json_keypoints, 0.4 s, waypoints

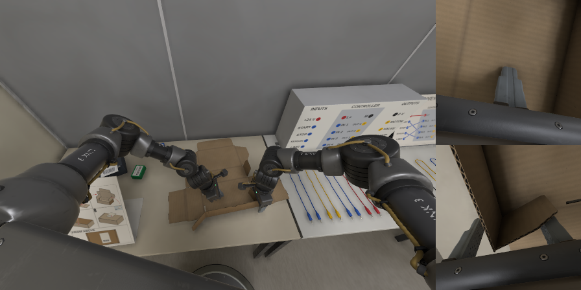R 475 -78 814, 0 0 -100, 90 43 0, 77. L 475 90 798, 19 -39 -90, -91 -42 -1, 0. Base. Camera 125 21 1543, 65 15 -74, 23 -97 0
{"right": {"points": [475.1, -78.2, 934.1, 431.1, -99.1, 814.3, 518.4, -57.4, 814.0]}, "left": {"points": [452.8, 136.2, 906.0, 466.2, 85.3, 797.7, 484.3, 93.8, 797.8]}, "base": [0.0, 0.0, 0.000]}

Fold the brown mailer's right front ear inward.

{"right": {"points": [455.2, -45.1, 933.5, 418.2, -62.8, 813.6, 491.8, -27.6, 813.4]}, "left": {"points": [453.3, 135.3, 898.0, 465.7, 83.9, 789.8, 483.8, 92.3, 789.8]}}
